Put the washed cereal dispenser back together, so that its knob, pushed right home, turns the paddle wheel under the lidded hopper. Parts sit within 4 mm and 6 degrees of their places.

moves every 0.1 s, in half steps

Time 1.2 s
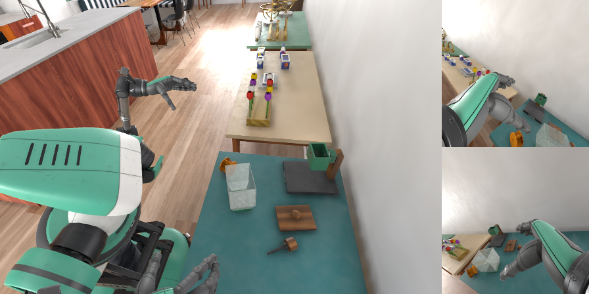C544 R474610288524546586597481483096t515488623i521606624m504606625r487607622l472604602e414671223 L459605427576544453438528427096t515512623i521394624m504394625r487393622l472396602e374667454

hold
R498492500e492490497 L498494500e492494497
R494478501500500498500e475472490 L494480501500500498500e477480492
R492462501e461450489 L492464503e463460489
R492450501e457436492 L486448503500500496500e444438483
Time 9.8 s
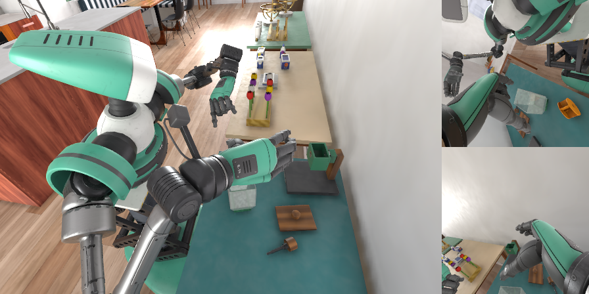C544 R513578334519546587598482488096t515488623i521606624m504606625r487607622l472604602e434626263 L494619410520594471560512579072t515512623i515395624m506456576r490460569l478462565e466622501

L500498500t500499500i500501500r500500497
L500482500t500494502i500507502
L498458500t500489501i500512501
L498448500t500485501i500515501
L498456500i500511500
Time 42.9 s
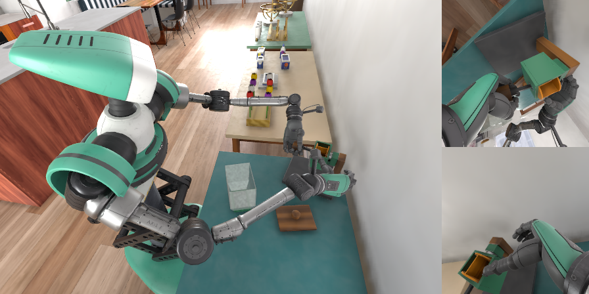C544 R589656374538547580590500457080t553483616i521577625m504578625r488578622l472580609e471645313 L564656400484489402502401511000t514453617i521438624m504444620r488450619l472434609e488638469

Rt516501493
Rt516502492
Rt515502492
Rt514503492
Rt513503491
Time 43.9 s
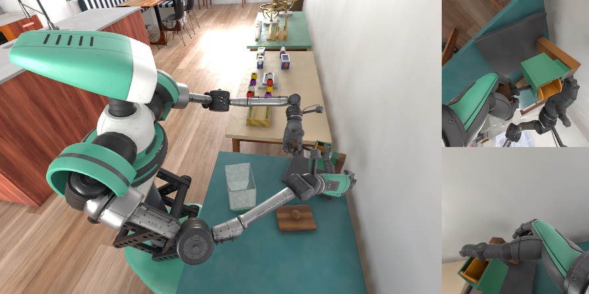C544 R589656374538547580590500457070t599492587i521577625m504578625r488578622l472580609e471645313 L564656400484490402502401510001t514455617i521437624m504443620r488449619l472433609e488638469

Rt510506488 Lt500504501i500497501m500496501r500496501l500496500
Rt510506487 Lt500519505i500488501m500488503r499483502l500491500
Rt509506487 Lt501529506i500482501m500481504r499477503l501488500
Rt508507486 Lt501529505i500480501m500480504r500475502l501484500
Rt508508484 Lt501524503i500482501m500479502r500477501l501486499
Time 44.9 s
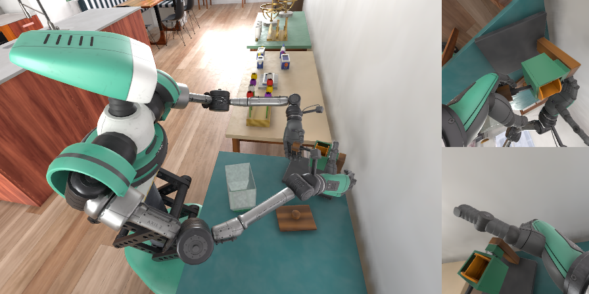C544 R589656374538547580590500457048t623514541i521577625m504578625r488578622l472580609e471645313 L564656400485489402502401510075t515498625i521408626m504409625r488408621l473408608e488638469

R510500525500504500500e512486517 L474498522
R516500541500506500500e519482529 L459500538
R518498547500506500500e519482536 L452498544500498500500
R518500547500506500500e520482540 L459492542506494497500
R518500545500506500500e519476538 L475476530516488495500
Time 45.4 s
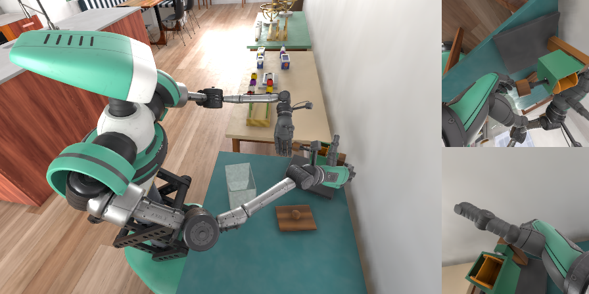C544 R593656383540547578589500454048t623515540i521577625m504578625r488578622l472580609e475641320 L555656409487491401501400509075t515498625i521408626m504409625r488408621l473407608e479640481

R511498537500506500500e515478529 L488468519523482492500
R500498526e507490515 L495466512525480492500
R493498515e500498504 L499472508522482494500
Re498502500 L501478506516488495500
L500488504510492497500
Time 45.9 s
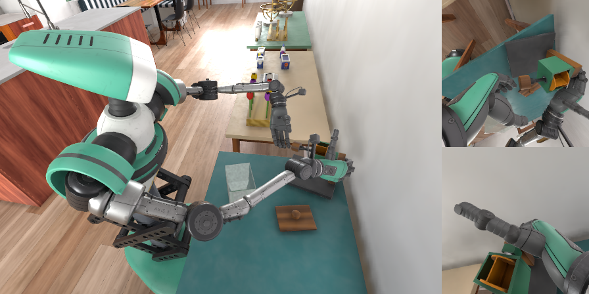C544 R595656388543547577587500451050t623515540i521579625m504580626r488579622l472580609e477638323 L554649412501510401495401490075t515498625i521408626m504409625r488408621l473407608e474634490

L500494502
R497498506
hold
hold
hold
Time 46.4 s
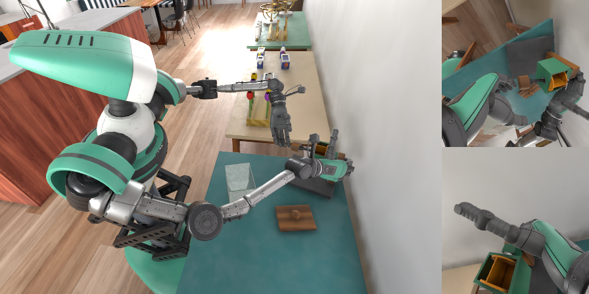C544 R595656389543547577587500451050t623515540i521579625m504579626r488579622l472580609e477638324 L555649412503512401495401488075t515498625i521408626m504409625r488408621l473407608e474633490

hold
hold
L498498502
hold
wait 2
L500500500
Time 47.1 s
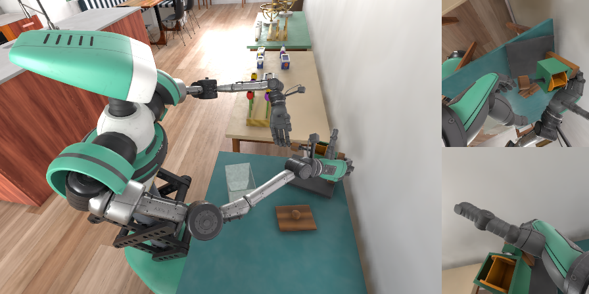C544 R594656389543547577587500451049t623515540i521579625m504579626r488579622l472580609e477638324 L554649412503512401495401488075t515498625i521408626m504409625r488408621l473407608e474633490

L504500500
L510498497
L512498495
L507496493
L503494494
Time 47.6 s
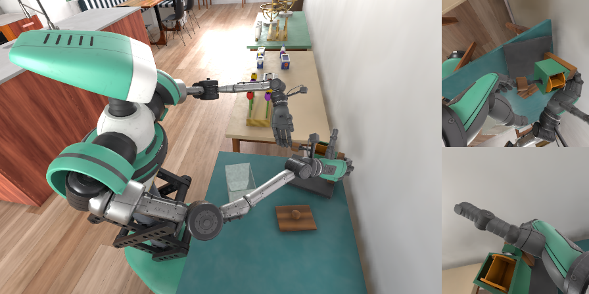C544 R594656389542547577588500452049t623515540i521579625m504579626r488579622l472580609e477638324 L556649411503512401495401488075t515498625i520408626m504409625r488408621l473407608e476633489

L499490494
L499490494i502501500
L497490492
L497490492
L499490492i503504500
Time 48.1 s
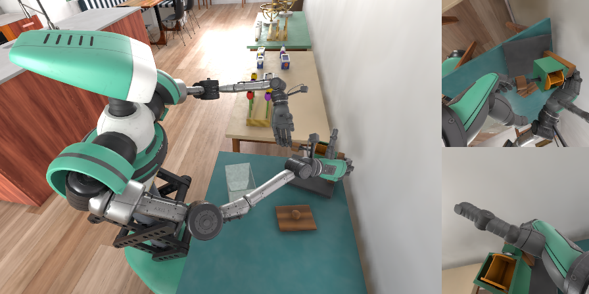C544 R594656389542547577588500452049t623515540i521579625m504579626r488579622l472580609e477638324 L556647410503512401496401488076t515498625i520406625m504409625r488408621l473407608e476633488

hold
Li503505500
hold
Li503505501
Li504505501
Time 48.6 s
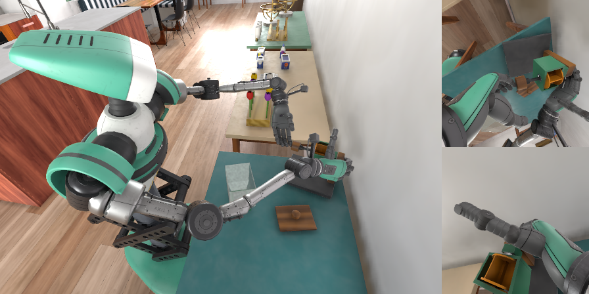C544 R594656389542547577588500452049t623515540i521579625m504579626r488579622l472580609e477638324 L556647410503512401496401487075t515498625i520407625m504409625r488408621l473407608e477633488

hold
L506494495
R496500502 L509494493
L513494491
R494500505 L515494489
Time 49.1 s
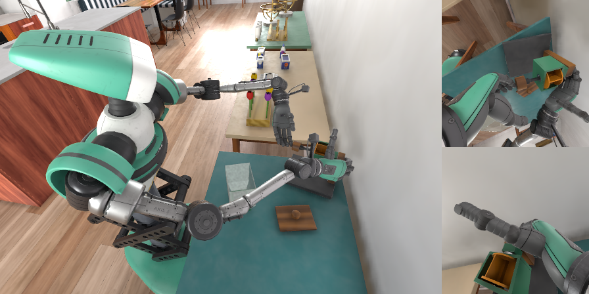C544 R594656389543547577587500452051t623515540i521581626m504581626r488581622l472580609e477638324 L557646409503513401497401487075t515498625i519408625m504409625r488408621l473407608e478633487

L517496488i505505501
L517496488
L519496488
L519496486
R493500507 L521494486i508506502
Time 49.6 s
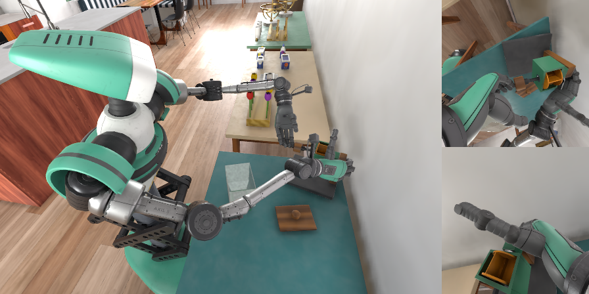C544 R594656389543547577587500451055t623515540i521585626m504585626r488584622l472580609e477638323 L559647408502514401498401486076t515498625i516406625m504408625r488408621l473407608e480633485

L521494486i509507502
L521494486i510508502
L521494486i511510502
hold
L515494489i512511501
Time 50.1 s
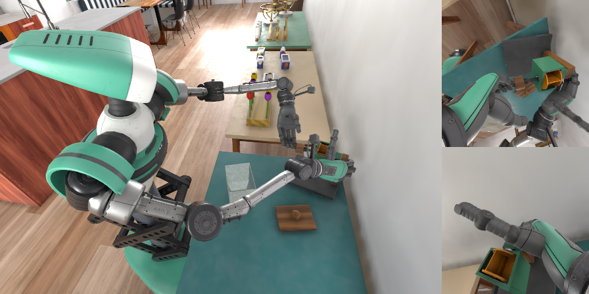C544 R595656388543547577587500451058t623515540i521588626m504588626r487587622l472580609e477638323 L561647407502514401499401486076t515498625i516405625m504408625r488408621l473407608e482633482

hold
L513494491i512512501
Li512511501
L513492491i513511501
R489500515 L517492490
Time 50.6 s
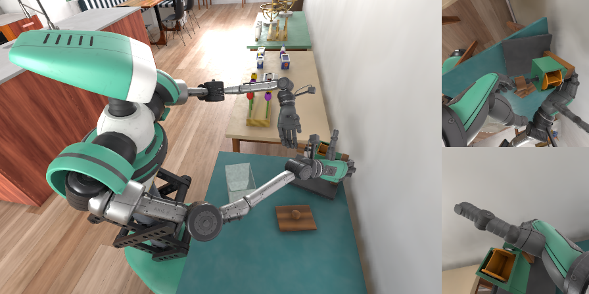C544 R595656388543547577587500451058t623515540i521588626m504588626r487587622l472580609e477638323 L561647407502514401499401486075t515498625i519408625m504408625r488408621l473407608e482633482

R487500517 L521492492i512511501
R486500519 L523490492i512511501
L523490490
R486500519 L521490488i510508500
R484500521 L521490486
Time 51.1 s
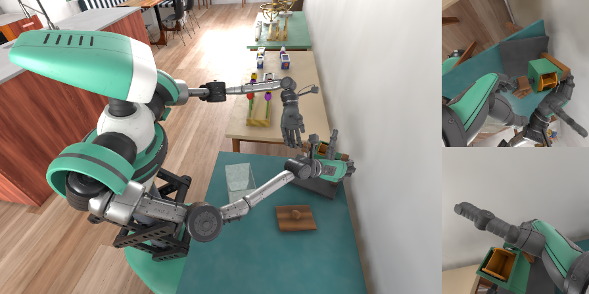C544 R594656388544547576587499451059t623515540i521589625m504589626r487588622l472580609e477639323 L564646406502514401499401486074t515498625i524411626m504408625r488408621l473407608e484632480

R484500521 L521490486i508507500
R484500521 L521490486i508506500
R482500524 L521492484
L521492484i507506501
R484500523 L517492484i507504501
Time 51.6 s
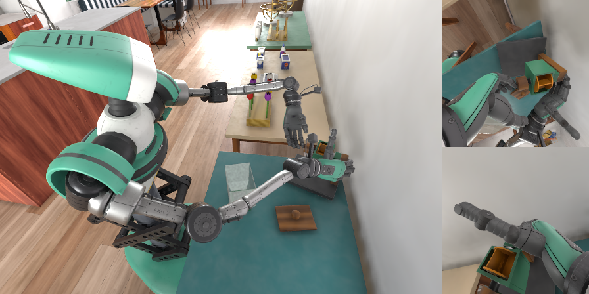C544 R594656389544548576587499450062t623515540i521592625m504591626r487590622l472580609e477639323 L567646406502515401499401485074t515498625i521411625m504408625r488408621l473407608e486631478

hold
Li509504501
Li510504501
Li510503501
Li511503501
R484500523502494502500 L506496481493496491500
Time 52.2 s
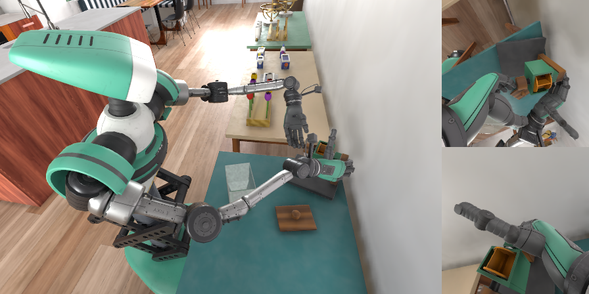C544 R593656389544548576587499450062t623515540i521592625m504591626r487590622l472580609e477639323 L567646405502515401499401485074t515498625i520409626m504408625r488408621l473407608e487631477

R484500525502492502500 L504496480493492491500i511503500
R484500525502490502500 L502496478493492491500
R484500525504490502500 L502496476493492491500i511503500
R484500527504490502500 L500496474493492491500i511504501
R484500527502490502500 L502496476491494491500i511504501
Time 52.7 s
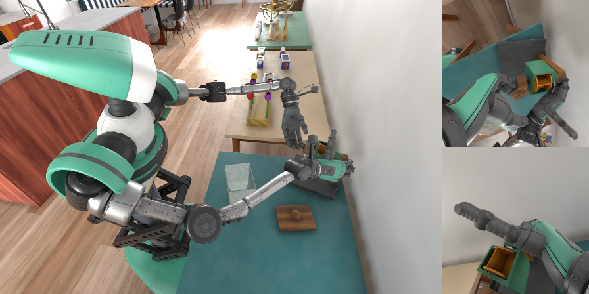C544 R593656389541547578589499454062t623515540i521592625m503592626r487591622l472580609e477639322 L566646404510516402500401484075t515498625i521408625m504408625r488408621l473407608e484632480

hold
hold
hold
R484500527504492502500 L509494483493498491500i511508501
R484500529504490502500 L506494481493494491500
